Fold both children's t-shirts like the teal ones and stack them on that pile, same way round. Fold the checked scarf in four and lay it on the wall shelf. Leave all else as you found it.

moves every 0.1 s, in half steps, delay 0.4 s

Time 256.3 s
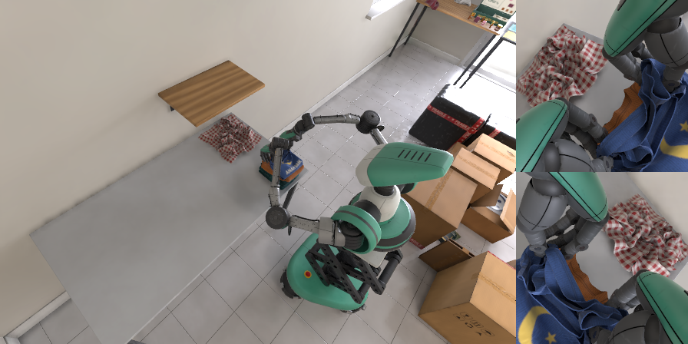C553 R568770494519597484408523532001t517543623i516560626m504558625r487552622l472554610e666720509 L550770473518597484543477413002t514457622i522439626m504442625r488447622l472445609e551750381

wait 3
L500498497
hold
hold
L500498500
hold
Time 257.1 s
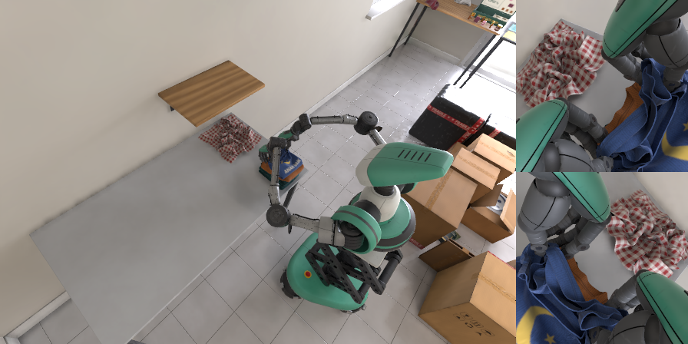C553 R567772495520597484408524532001t517543623i516560626m504558625r487552622l472554610e664721509 L548772474518597482543476413002t514457622i522439626m504442625r488447622l472445609e552751382

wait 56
R497504503497502497500 L500502500499498499500
R494508505 L499508501497498497500
R493510507499500496500 L499510501495500497500
R493508507499500496500 L497508500495500497500
R497504503499500496500
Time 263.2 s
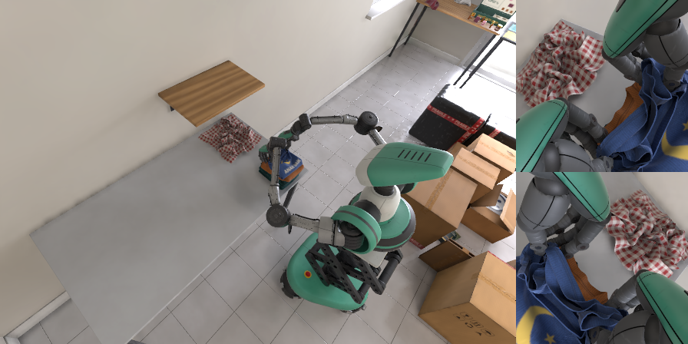C553 R567772495520597484408524532001t517543623i516560626m504558625r487552622l472554610e664721509 L548772474518597482543476413002t514457622i522439626m504442625r488447622l472445609e552750382

R500500500 L500500500
hold
hold
R500498500501500501500 L500500500501500501500t504474487i498520492m501508496
R499498499501502504500t501520490i504481493m501493497r500501500l500502500 L501498501t504478490i498518494m501507497
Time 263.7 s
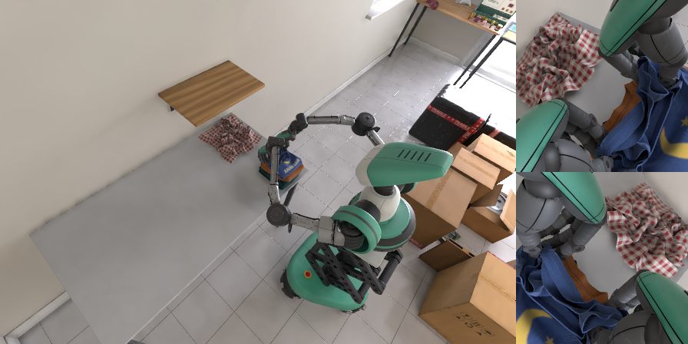C553 R566774497524595482410528532001t517543623i516560626m504558625r487552622l472554610e661723507 L548774474521596479543472414002t514457622i522439626m504442625r488447622l472445609e552750384

R497496500503502506500t499504498i504491497m500498499r500505500l500505500 L501498501504498502500t503485494i498514495m500505498r499499500l500498500
R496496501503502506500t498493502i504497499m500501500r500507500l499507500 L500498503505498503500t501498499i498506498m500502500r499495500l500495500
R496496501503502506500t496487502i502504499m500506500r500510500l500508500e504494502 L498498504505498503500t501510501i498498499m500496500r500492500l500492500
R494496503503502506500t496491501i501501499m500502499r500504500l501504500e503490500 L497498505505498503500t501508501i499501499m500499500r500494500l500495500
R493496504503502506500t497488500i501507500m500507500r500507500l501507500 L495498507505498503500t501513501i499495499m500493500r500492500l500492500
R491496505503500506500t499498500i500502500m500501500r500502500l500503500 L494498508507498505500t500507501i500498500m500497500r500497500l500496500
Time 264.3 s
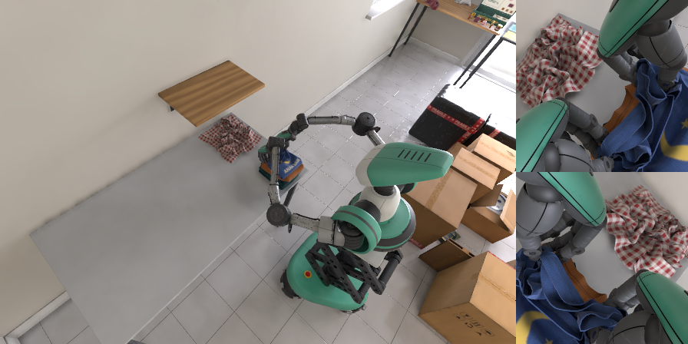C553 R565774497521596483409526533002t519542623i519560626m504558625r487553622l472556610e662723508 L548774475520596481544474414002t514458623i523440626m504442625r488447622l472445609e552751383

R493500507503500506500t500495500i500507500m500507500r500507500l500508500 L494498508507498505500t500508500i500492500m500493500r500492500l500492500
R491500511502502509500t501496500i500506500m500506500r500507500l500507500 L492498510507498505500t500505500i500493500m500494500r500493500l500493500
R488498514505502512500 L488498514510498505500i500495500
R486498518506500516500 L483500518514500506500
R482500522506500516500 L478500520516500509500
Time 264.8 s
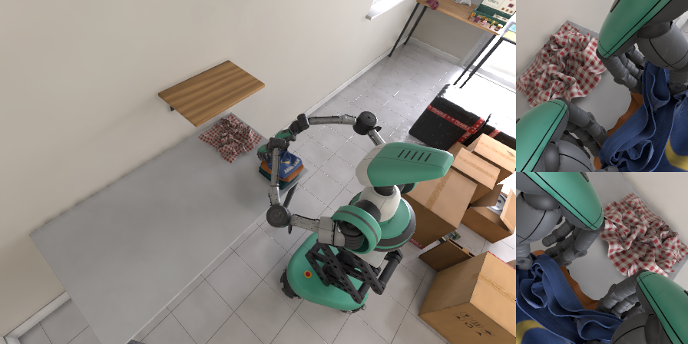C553 R563773498515598485408520535021t514528624i521564625m504564625r487564622l472566610e663721508 L547773477517598487546480414020t515471624i521437625m504436625r487436621l472434609e552752382

R479500527506500516500 L475500523516500509500
R474498528506500516500 L472498525514500509500
R476498527505500514500 L472498525512500508500e500496503
R473500527505500512500 L470500524511500506500
R473500527504500510500 L470500524510500505500
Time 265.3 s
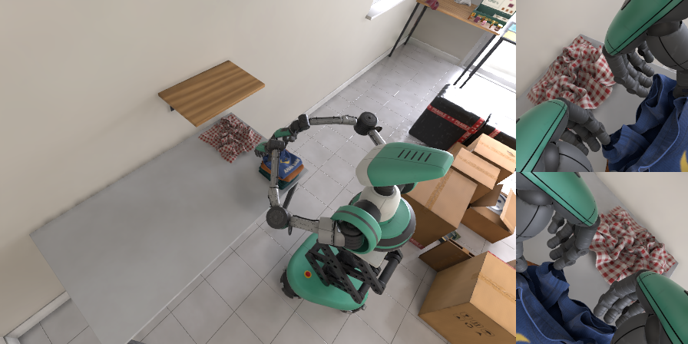C553 R559773502504599489407508536031t515524624i521570625m504570625r487571622l472572610e664723509 L542773481511599497548492413030t515476624i521430625m504430625r487430621l472428609e552753381

R476500521502500509500 L473500521508500503500
R483500518502500509500 L479498516507500505500
R495498512503500506500 L488496508
R504492507 L493492501
R508484506 L493486495
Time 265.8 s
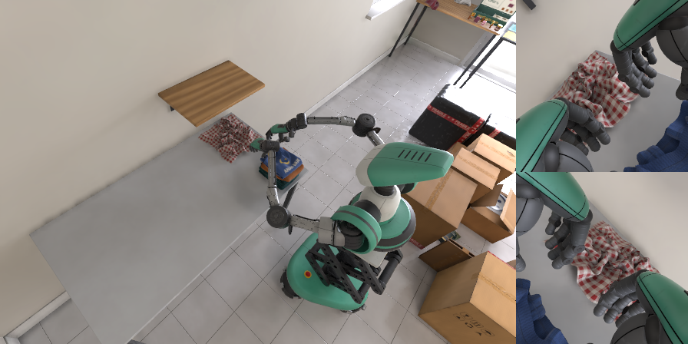C553 R550773511491599494407494536031t515524624i521570625m504570625r487571622l472572610e662726508 L533774489505599509548505412031t515476624i521430625m504430625r487430621l472428609e553753383

R509478510 L493480493
R512472513e511482503 L491472490
R516466515 L488466487
R518460517 L485460484
R517460519 L487458482
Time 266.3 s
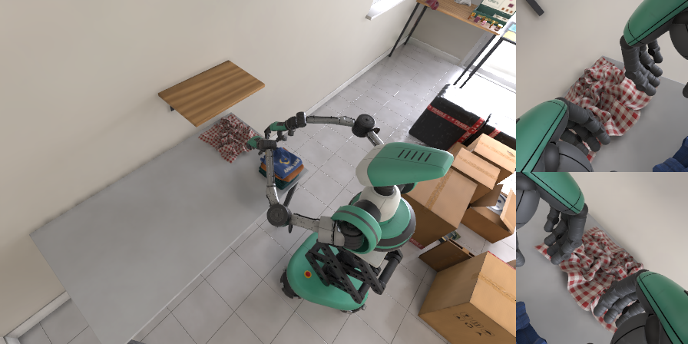C553 R550771514488599495407491536031t515524624i521570625m504570625r487571622l472572610e664726509 L530772490503599511548508413031t515476624i521430625m504430625r487430621l472428609e553752384

R515464516 L488464484
R511472512 L491474490
R507486505 L495486494
hold
L500498500501500501500
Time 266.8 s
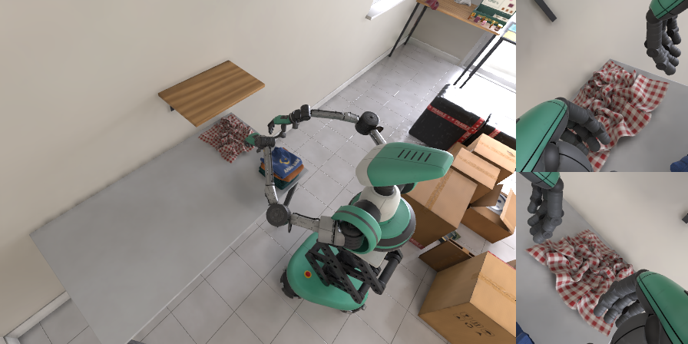C553 R554761519488599495407491536031t515524624i521570625m504570625r487571622l472572610e668722510 L527762487503599511548508413031t515476624i521430625m504430625r487430621l472428609e551748382

hold
hold
L501500499
hold
Rt504502500i500504501m500501500
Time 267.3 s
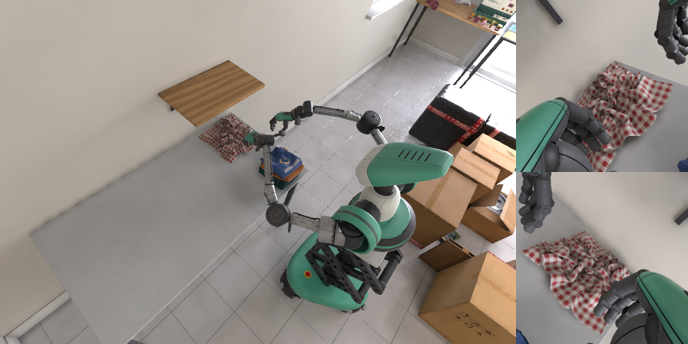C553 R555759520488599495407491536031t515524624i521570625m504570625r487571622l472572610e668721510 L525759486503599512548509413031t515476624i521430625m504430625r487430621l472428609e551747382

Rt529515497i501524500m500513503r500505501l500501500
Rt548535485i503549491m500541502r499524502l497510499
Rt547553468i504558479m500560493r497546496l493524495
Rt521561457i504549473m500566475r496557483l489540483
Rt493551462i502526481r497549475l492536481
Rt485530477i501511490
Rt488511493i501504495m501507493r499513488l498510491
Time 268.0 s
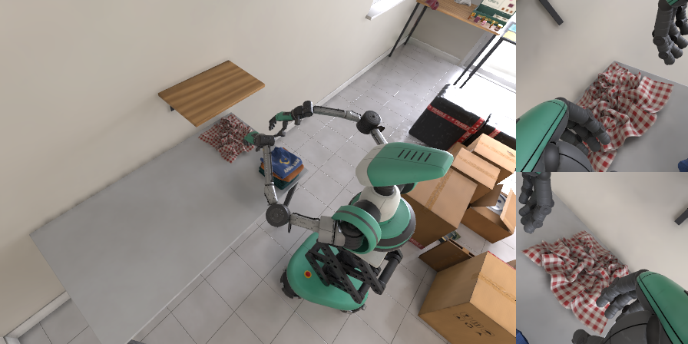C553 R555759520488599495407491536041t553544618i523604623m504596630r487585624l471578609e668721510 L526759486503599512548509413031t515476624i521430625m504430625r487430621l472428609e551747382

Rt495503499m501503497l498506494
R502502493501502501500 L497498497500498500500
R504506480504504504500m500501499r500501499 L491498490500496500500
R506512465507508507500 L484498479499494501500
R510518451510512508500t501500500 L479500471497492503500
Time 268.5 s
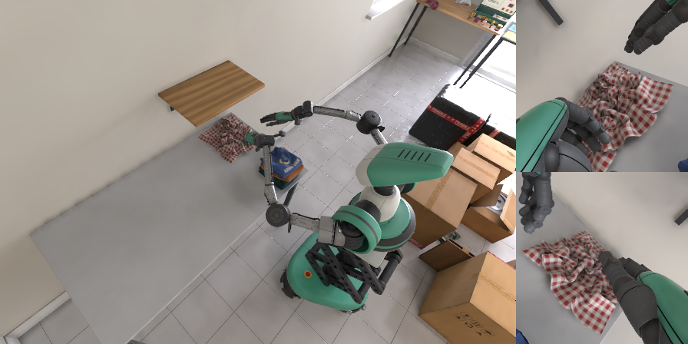C553 R555759520488599495407491536029t557603574i527642598m504652603r483644599l461619589e668721510 L526759486503599512548509413031t515476624i521430625m504430625r487430621l472428609e551747382

R512520441511512509500 L474500465497490505500
R512524438512512511500e510496502 L474498462497490505500
R513528440512514511500t499500500 L472498460496490504500
R514528441512514511500 L472498460496490504500
R514530444511512509500t498501500 L470500460498490504500
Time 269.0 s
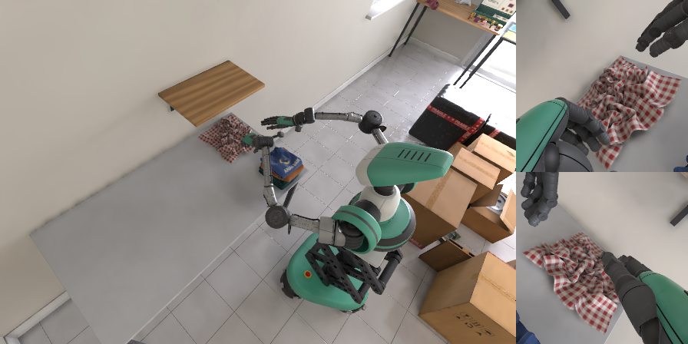C553 R556762511483598502411483542030t557604574i527643597m504653602r482645597l460623585e672721511 L521759481501599511552509415031t515476624i521430625m504430625r487430621l472428609e550747378

R513528445509512510500 L468500459500490503500e492496467
R516530446509514510500t498501500 L470500457499490501500e493494466
R516532446508514512500 L470502454499490501500
R517534447508514512500t501499500e469516490 L469502453500490500500
R518536449509514510500t501500500 L467504452500490500500
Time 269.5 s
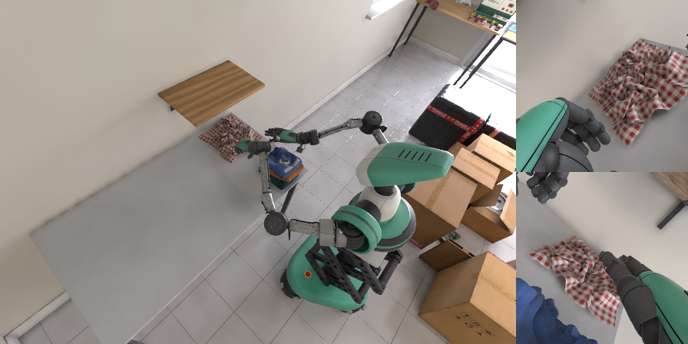C553 R559769497474595515418470549030t557603574i527643597m504653602r482645597l460623585e671723511 L514759471496600508559509420031t515476624i521430625m504430625r487430621l472428609e548747372

R515532454508514509500 L471502456500492500500
R512526465505510506500 L479502465499494499500
R508516479503506503500t499500500 L487502477499496499500
R505506493501502501500
hold
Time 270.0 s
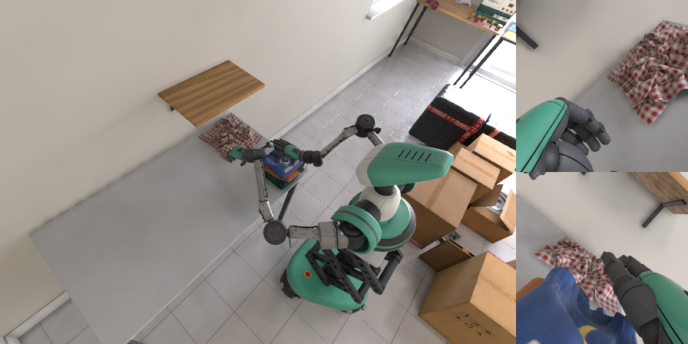C553 R563777483466590527429457556029t556604574i527643597m504653602r482645597l460623585e664728509 L505760458494600507567509426031t515476624i521430625m504430625r487430621l472428609e547747362

hold
hold
R499518501
R499534501
R499538501e492512497
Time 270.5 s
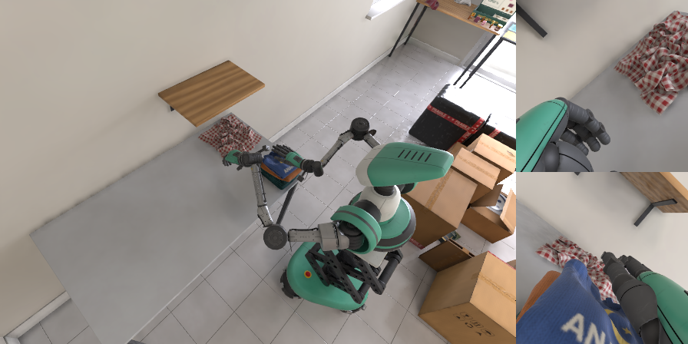C553 R565781478464588531434453558029t555604574i527643597m504653602r482645597l460623585e659731507 L502761453495600506569508428031t515476624i521430625m504430625r487430621l472428609e547747358

R499530501
R500518500
hold
hold
hold
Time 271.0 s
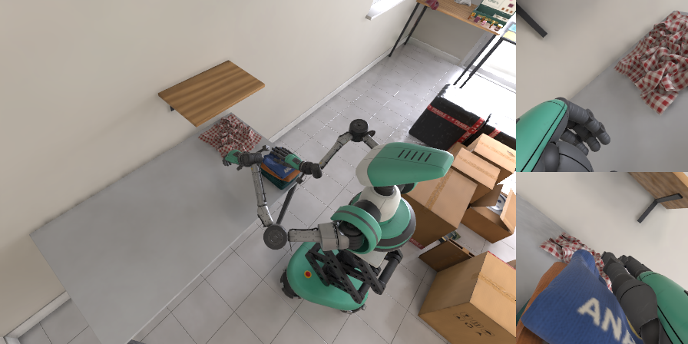C553 R565787479465588531434453558029t555604574i527643597m504653602r482645597l460623585e658734506 L502761453495600506569508428031t515476624i521430625m504430625r487430621l472428609e547747358

hold
R500504500
R500508500
R500510500
R499510501
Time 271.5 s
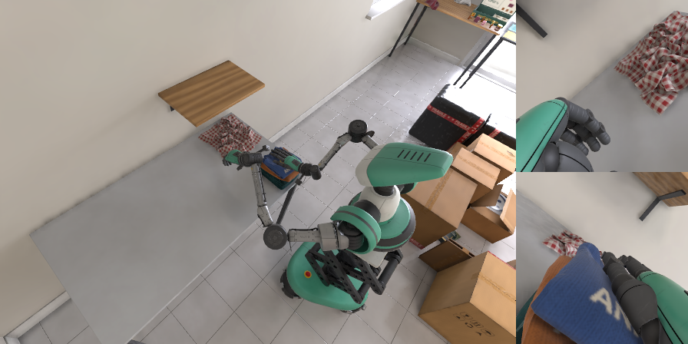C553 R565789479465588531434453558029t555604574i527643597m504653602r482645597l460623585e658735506 L502760453495600506569508428031t515476624i521430625m504430625r487430621l472428609e547747358

R499510501
R500510500
R500512500
R500512500
R500510500
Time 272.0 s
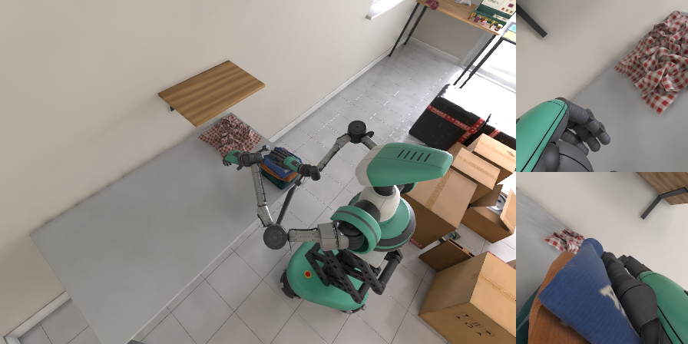C553 R564792479465588531434453558029t555604574i527643597m504653602r482645597l460623585e658736506 L502761453495600506569508428031t515476624i521430625m504430625r487430621l472428609e547747358

R500510500
R499510501
R499510501
R500512500
R500512500
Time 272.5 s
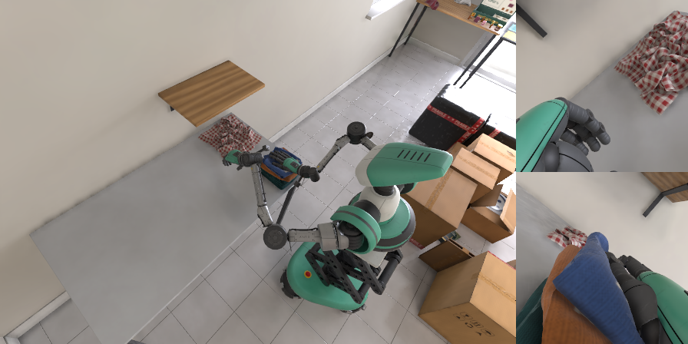C553 R564795479465588531434453558029t555604574i527643597m504653602r482645597l460623585e657738506 L502761453495600506569508428031t515476624i521430625m504430625r487430621l472428609e547747358

R500512500e497500497
R500514503e496500496
R500514503t501500501
R500516500l501500500
R500498500
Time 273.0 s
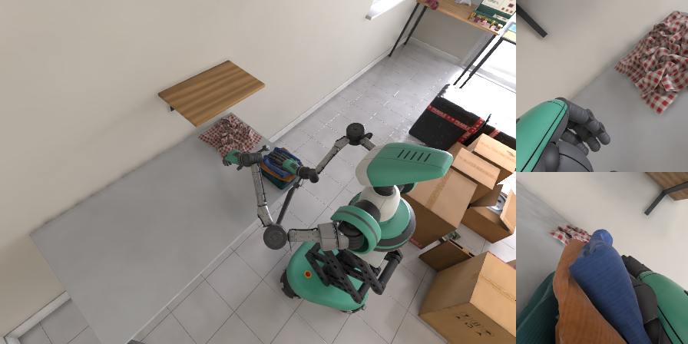C553 R564798479464588531434453558029t555604574i527643597m504653602r482645597l460623585e657739505 L502760453495600506569508428031t515476624i521430625m504430625r487430621l472428609e547747358

Rl501499500
Rt500499502
hold
hold
Rt501499501l500499501
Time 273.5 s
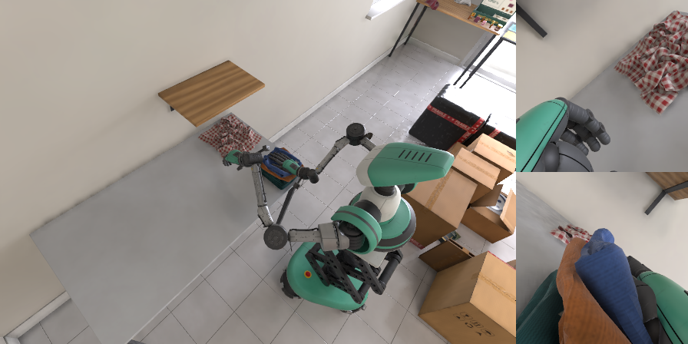C553 R564798479464588531434453558029t556604574i527643597m504653602r482645597l460623585e657739505 L502761453495600506569508428031t515476624i521430625m504430625r487430621l472428609e547747358

R500500503
R501486501l500499502
R501472501
R499456501l499500501
R500448500t499501500l499501499e504470504
R501448501t499501499
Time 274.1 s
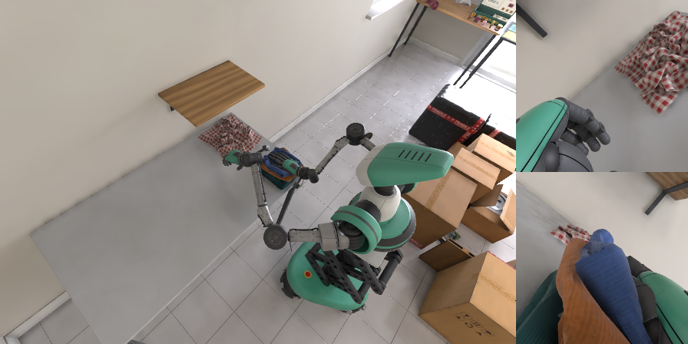C553 R564797479464588531434453558030t556603575i527643597m504653602r482645597l461622585e657739505 L502761453495600506569508428031t515476624i521430625m504430625r487430621l472428609e547747358

R501454504500500497500t500501499
R503462506499500496500
R506466513496500496500t501500500
R512468522496500496500t499500500
R518470532496500496500e535476515
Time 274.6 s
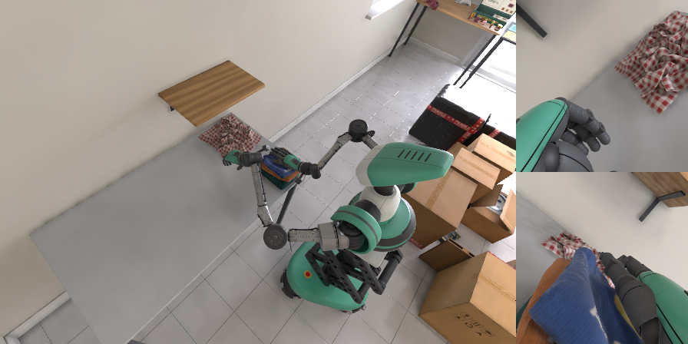C553 R564787480465588531434453558030t556603575i527643597m504653602r482645597l460623585e658733506 L502760453495600506569508428031t515476624i521430625m504430625r487430621l472428609e547747358

R523472538496500496500
R527476545496500496500
R530480551496500496500
R530484551496500496500
R525488542497500497500e548490511
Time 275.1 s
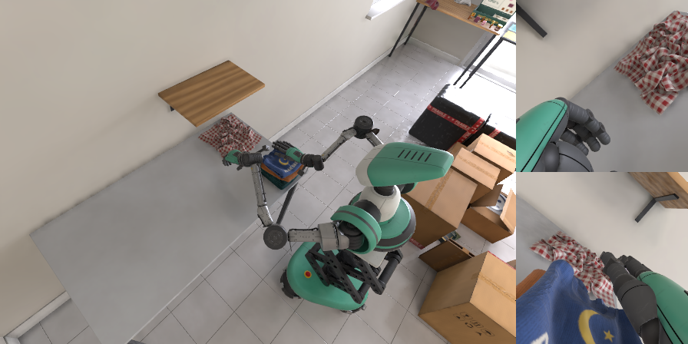C553 R567777484468590529432457560030t556604574i527643597m504653602r482645597l460623585e664728509 L502761453495600506569508428031t515476624i521430625m504430625r487430621l472428609e547747358

R517494528e528490504
R509498513
R503498503499500499500
hold
hold
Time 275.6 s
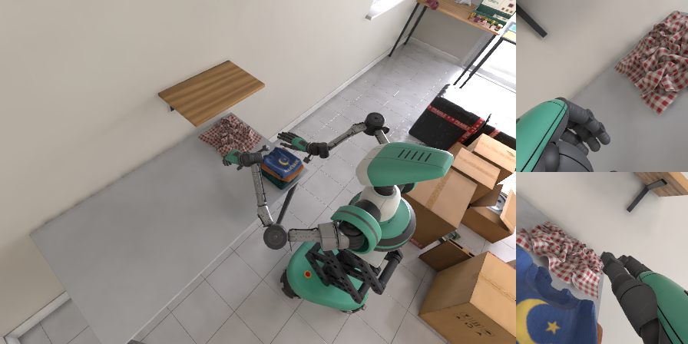C553 R574773497472593525430462561030t556604574i527643597m504653602r482645597l460623585e678725513 L502761453495600506569508428031t515476624i521430625m504430625r487430621l472428609e547747358

Rt501500500i499499501
Rt516486508i498493508m500496504r500499502
Rt522459526i497485516m500483514r501491509l502498503
Rt506429543i495469524m499470519r503483515l504495506
R500500500t466411543i496469520m499463517r504474518l508489512
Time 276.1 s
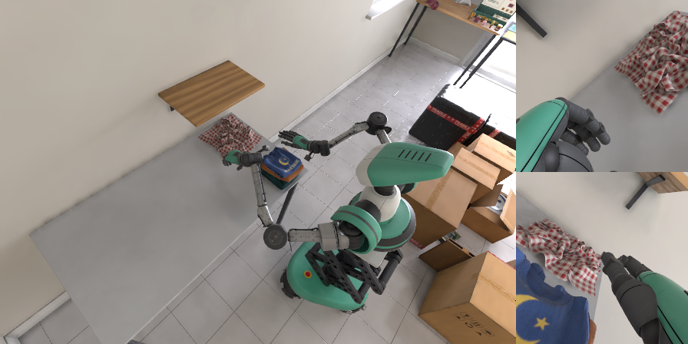C553 R575772499473593525430463561030t556603574i527643597m504653602r482645597l460623585e680725514 L502761453495600506569508428031t515476624i521430625m504430625r487430621l472428609e547747358

Rt445422526m500474510r504472515l510484514
Rt452454509i499491504m500482504
Rt475475498r501488504
Rt490488497
R500496500t490493497i500499500m500497500r500496501l501498502 L501498501
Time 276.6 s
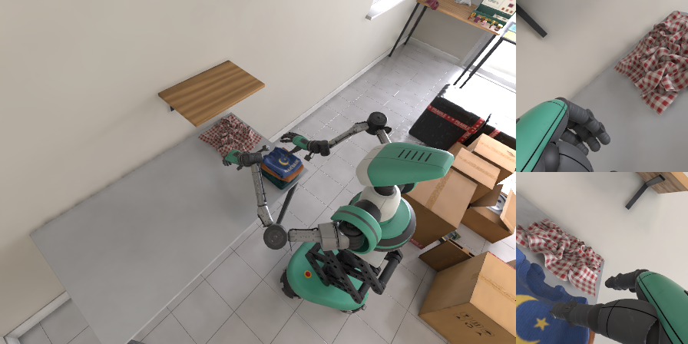C553 R575772499473593525430463561075t557524622i522610623m504618623r486624615l466616593e680725514 L502761453495600506569508428031t515476624i521430625m504430625r487430621l472428609e547747358

R500490506499500499500t490496498 L504498504
R497484511497500497500t495504501i500496501m500495500r500495500l501497502 L508500509
R495478518496500496500t500505502r500496500l501497502 L513500515499498499500
R493474522495500494500t502509502i500494501m500495501r500497500l500497502 L516500518
R492474524493500493500t502505502i500497501m500499501r500494500l500495502 L515500519
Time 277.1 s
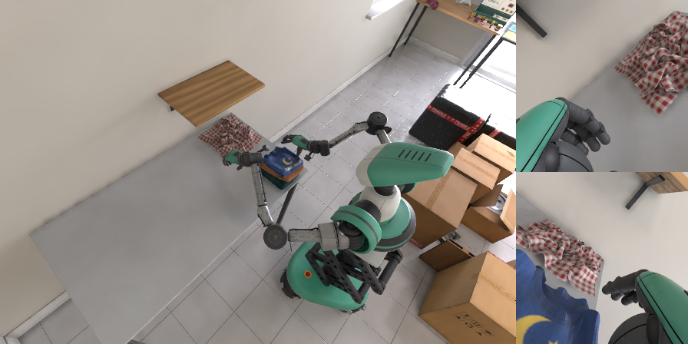C553 R575772499473593525430463561096t516488623i521604625m504606625r487606621l471605602e680725513 L502760453495600506569508428031t515476624i521430625m504430625r487430621l472428609e547747358

R490476522493500493500t501512502i500494501m500497500r500494500 L515502519499498499500
R487480522495500494500t501502500i500498500m500496500r500497500 L515502519
R486482523495500494500t500506499i500493499m500492499r500495500l500498501 L515502519
R486486526493500493500t500501500i500501500m500499500r500497500l499501500 L515500519499498501500
R485488525493500493500t500512501i500495501m500496500r500495500l499500500 L515500519
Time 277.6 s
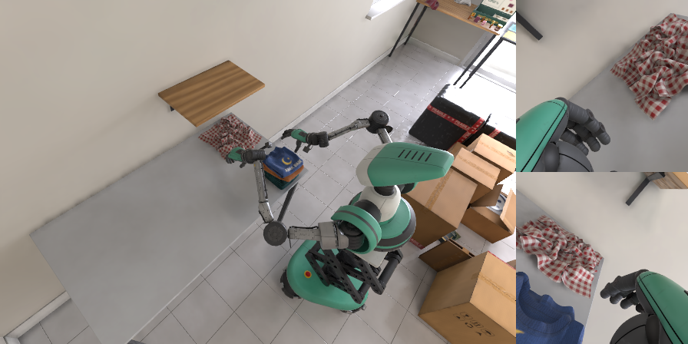C553 R574766504478596520428470563089t515495625i521599626m504600626r488599621l472596606e681722513 L506761458496600506570507429031t515476624i521430625m504430625r487430621l472428609e547747362

R485490525495500494500t500500499i500498499m500496500r500497500l500496501 L515502519499498499500
R483494526495500494500t500504499i500492499m500490500r500495500l500496501e485490495 L515504519
R482498525495500494500t500504499i500493499m500490500r500495500l500494501 L513504521499498499500
R480498526493502493500t500509500i500489500r500491500l500493500 L513504521499498499500
R479502527493502493500t500503500i500495500m500495500r500495500l500494500 L515506519497498497500
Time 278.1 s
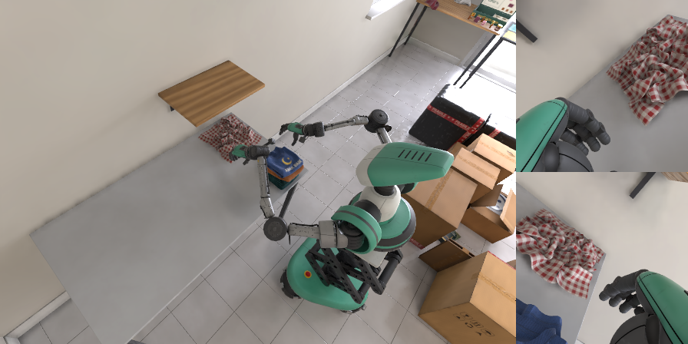C553 R570762511485598514426479565073t515506626i521593627m504594625r488593621l472593608e678720513 L510761463496600504571506430031t515476624i521430625m504430625r487430621l472428609e548747367

R477502529493500493500t500505500i500495500m500495500r500492500l500495500 L513508521497496497500
R476504530493500493500t500502500i500495500m500495500l500495500 L513510521
R473506530495500494500t500507500m500492500r500491500l500494500 L513510521499498499500
R473510530495500494500t500509500i500495500m500495500r500495500l500494500 L513512521497496497500
R474510528495500494500t500510500i500495500m500495500r500495500l500494500 L512512519
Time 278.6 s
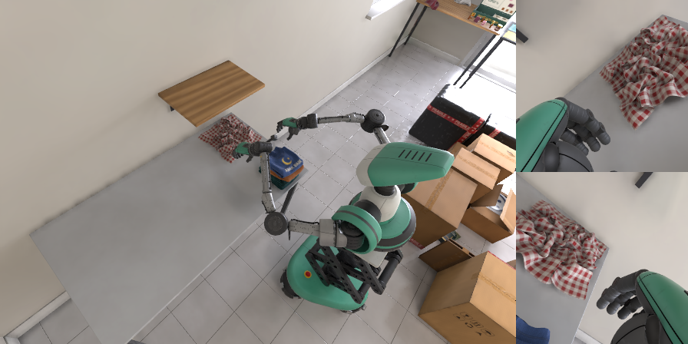C553 R564762518493600507426490566055t515511625i521581625m504582625r488583621l472582609e671719511 L514763469498600502573503432031t515476624i521430625m504430625r487430621l472428609e549747374

R478510523495500494500t500504500i500495500m500495500r500495500 L508510515499498499500
R485508513t500501499i500499500m500499500 L507506510
Rt500510498i500494499m500497499r500497500
R501498501t500502500i500499500m500499500
Rt500508498i500495499m500497499
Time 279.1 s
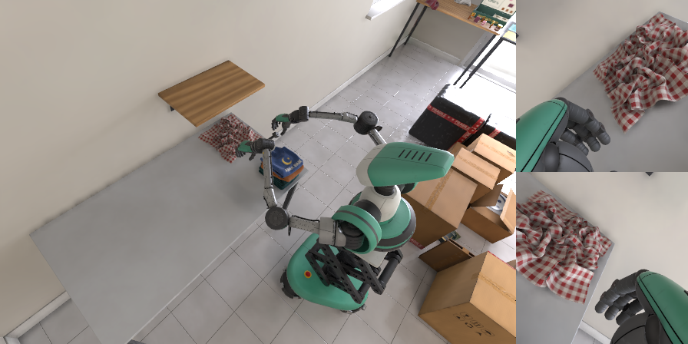C553 R558765526499600501425498566037t515522625i521574625m504574625r488574621l472574609e664721508 L517766474500600500575501434031t515476624i521430625m504430625r487430621l472428609e550747378

R500498500500500500500t500496501i500500501m500499501
hold
Ri500501500
B501500500
B505500500
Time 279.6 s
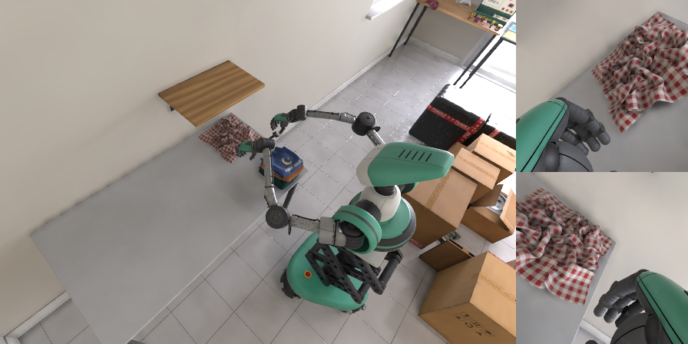C553 R557766527500600500425499566026t515528623i521569625m504570625r488571621l472573609e661721507 L517767475500600500575500434031t515476624i521430625m504430625r487430621l472428609e550747379

B512500500
B518500500
B524500500
B528500500
B530500500
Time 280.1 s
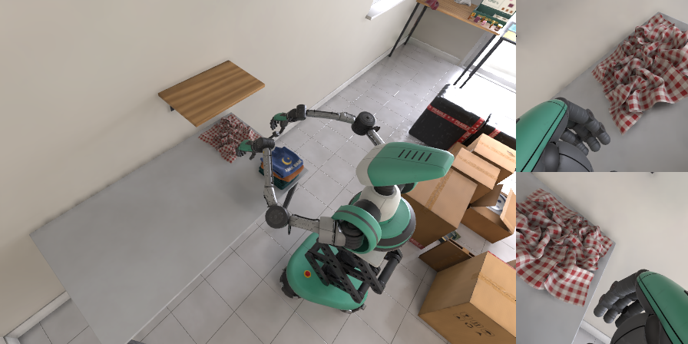C553 R555765528499600500425499566031t515524625i521569625m504570626r488571621l472573609e659721508 L516766476500600501575501434031t515476624i521430625m504430625r487430621l472428609e549747381

B530500500
B529500500
B527500500
B523500500
B518500500
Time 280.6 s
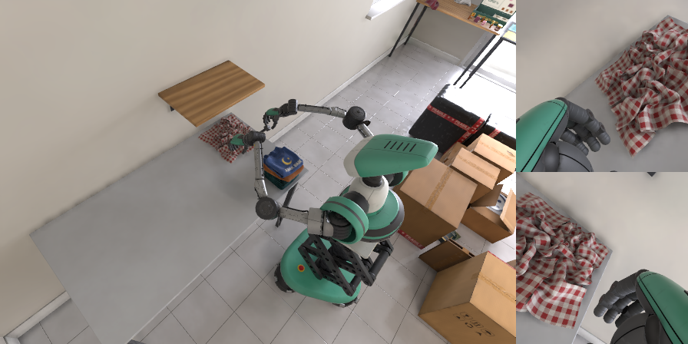C553 R545766537500600500425500566031t515524625i521569625m504570626r488571621l472573609e650722516 L505767485500600500575500434031t515476624i521430625m504430625r487430621l472428609e540748389

B512500500
hold
hold
hold
hold
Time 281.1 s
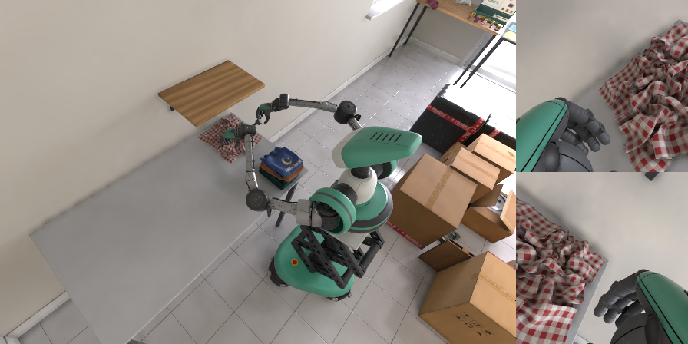C553 R535766546500600500425500566031t515524625i521570625m504570626r488571621l472573609e639721526 L495767494500600500575500434031t515476624i521430625m504430625r487430621l472428609e529747399

hold
hold
hold
hold
R500510500 L500510500
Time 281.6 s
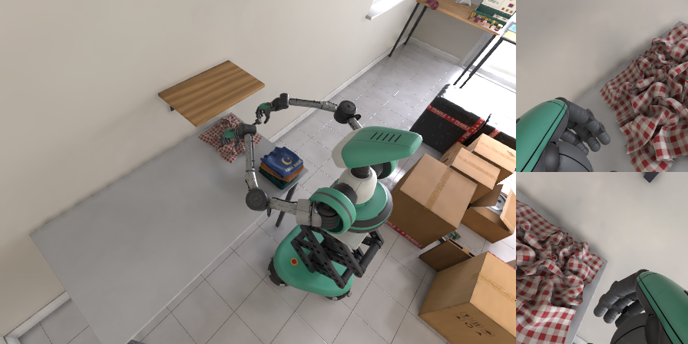C553 R535765546499600500425499566031t515524625i521570625m504570626r488571621l472573609e639721526 L496767494500600500575500434031t515476624i521430625m504430625r487430621l472428609e529747399

R497526500t500501500m500499500r500499500l500499500 L497524503
R496544501 L494540505
R496554501 L493550507t500499500r500501500l500501500
R497558500 L494556505
R497558500 L496554504
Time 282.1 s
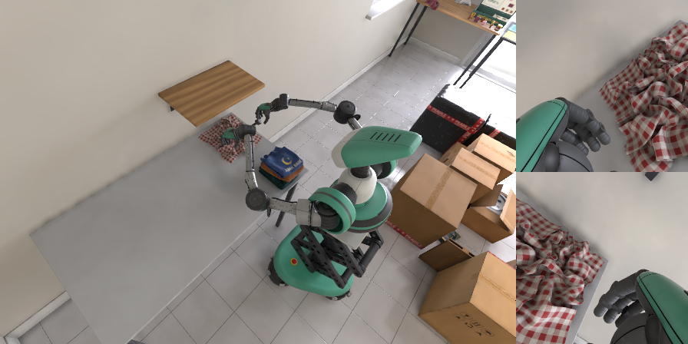C553 R535767546500600500425500566031t515524625i521570625m504570626r488571621l472573609e639722526 L496768494500600500575500434031t515476624i521430625m504430625r487430621l472428609e529748399

R497556500 L497554503
R499556501e493518498 L496556501
R500558500 L497558503
R500554500 L499556501
R500544500 L500544500
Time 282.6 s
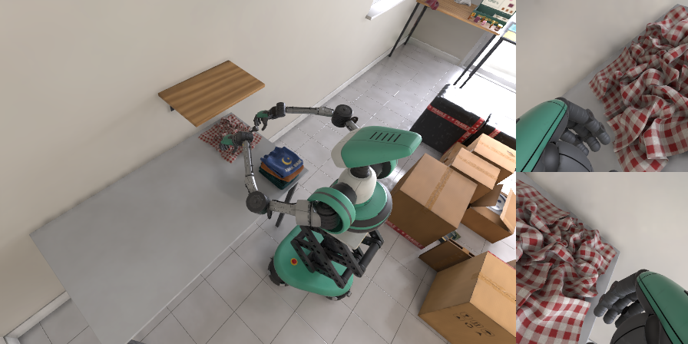C553 R534782546500600500425500566030t515525625i521570625m504569626r488570621l472572609e638728526 L494782496500600500575500434030t515475624i521430625m504430625r487430621l472428609e531753398

R500530500 L500532500
R500516500 L500516500
hold
hold
hold
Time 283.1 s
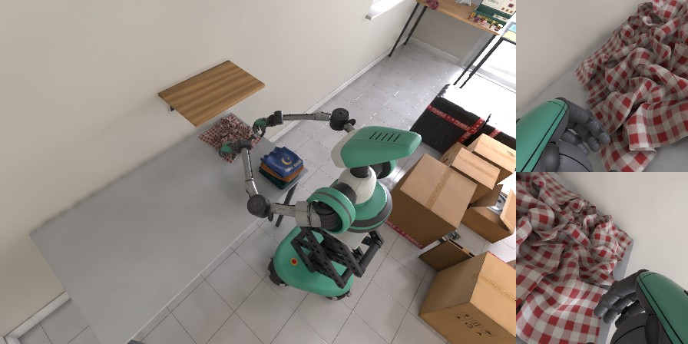C553 R533796547500600500425500566030t515525625i521570625m504569626r488570621l472572609e637734525 L493797496500600500575500434030t515475624i521430625m504430625r487430621l472428609e532759397

hold
hold
R501496499
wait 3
R500500500
R500504500 L500504500
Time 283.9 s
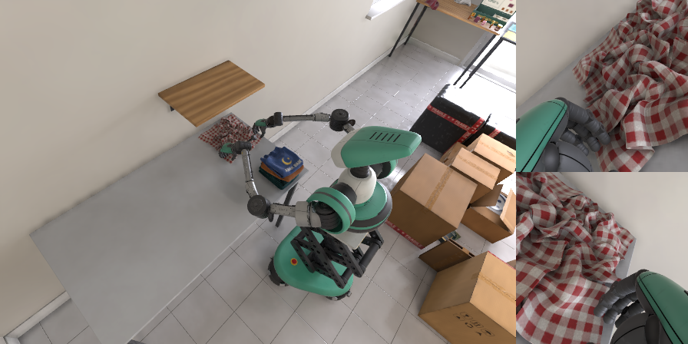C553 R534797546500600500425499566030t515525625i521570625m504569626r488570621l472572609e637735525 L493798496500600500575500434030t515475624i521430625m504430625r487430621l472428609e533760397

R500510500 L500510500
R500512500 L500512500
R501512499 L500510500
R501510499 L501508499
R501508499 L501508499
L500508500
Rt500499500 L500508500
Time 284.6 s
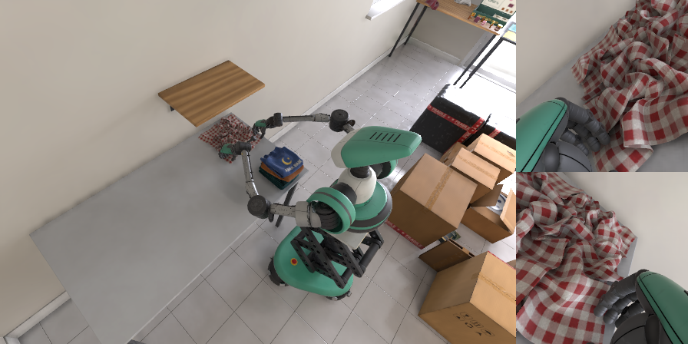C553 R533799547500600500425500566030t515525625i521570625m504569626r488570621l472572609e636736525 L493800496500600500575500434030t515475624i521430625m504430625r487430621l472428609e533761397

R501510501m500500499 L500510500t500501500
hold
Lm500501500
Rt500498500
Lt500498500i500501500r500504500l500504500
Lt501494499i500503500m500501500r500505500l500505500
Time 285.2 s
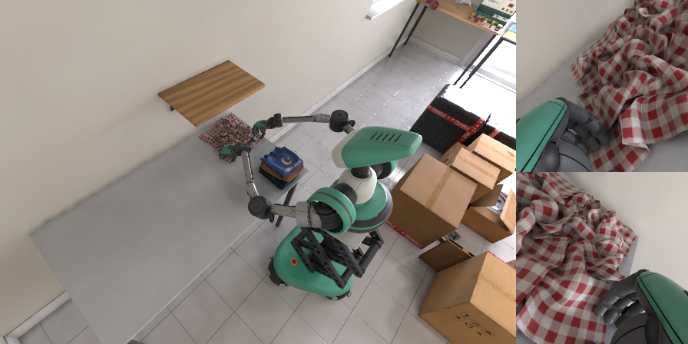C553 R534800546499600500425499566029t515526624i521570625m504569625r488570621l472572609e636737525 L493801496500600501575501434029t515475624i521430625m504430625r487430621l472428609e533761397

R499508501t500502500r500496500l500495500 Lt501492499i500504500
Rt500506499i500497500m500499500 Lm500501500
Rt501511498i500495499m500498500r500496500 Lt500497500m500502500r500502500l501502500
Lt500501500r500502500l501503500
Rt501508498i500496499m500498499r500498500l500499500 Lr500502500
Rt500506499i500496500m500497500r500498500l500498500 Lt499502500r501500500l499500500
R501508499t500502500i500498500m500498500 Lt499504501i500499500r500497500l500496500
